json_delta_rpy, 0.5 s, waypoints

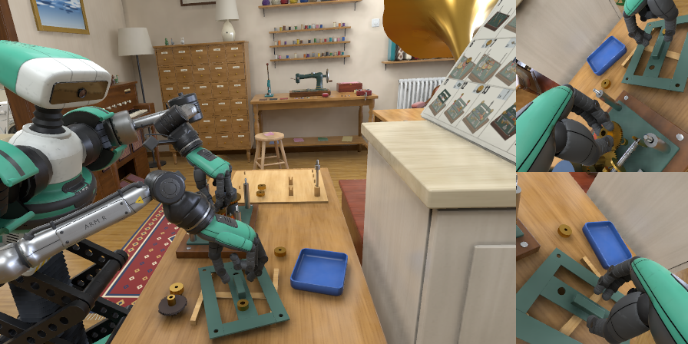R 595 -261 53, 0 0 -100, 95 32 0, 29, tips 15 25 125, 23 69 125, 6 69 126, -10 40 66, -21 39 60. L 520 -58 99, 1 0 -100, -93 35 -1, 4, tips 15 -36 124, 24 -54 125, 6 -57 125, -10 -43 56, -22 -42 50. Base. Camera 690 -790 435, -8 94 -33, 100 7 -6

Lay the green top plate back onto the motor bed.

{"right": {"position": {"x": 0.7, "y": -0.2, "z": -11.3}, "thumb": {"thumb_x": 0.1, "thumb_y": -0.1, "thumb_z": 0.0}, "index": {"index_x": 0.0, "index_y": -0.3, "index_z": 0.8}, "middle": {"middle_x": 0.0, "middle_y": 0.2, "middle_z": 0.1}, "ring": {"ring_x": 0.0, "ring_y": 0.0, "ring_z": -0.5}, "little": {"little_x": 0.6, "little_y": -0.2, "little_z": -0.6}}, "left": {"position": {"x": -0.8, "y": 0.0, "z": -11.3}, "rotation": {"roll": -0.2, "pitch": -3.7, "yaw": 0.0}, "grip": 0.00, "thumb": {"thumb_x": 0.4, "thumb_y": -14.3, "thumb_z": -5.0}, "index": {"index_x": -1.7, "index_y": 7.1, "index_z": -3.0}, "middle": {"middle_x": -0.1, "middle_y": 10.4, "middle_z": -5.4}, "ring": {"ring_x": -0.2, "ring_y": -0.3, "ring_z": -0.2}, "little": {"little_x": 0.7, "little_y": 0.8, "little_z": 0.6}}}
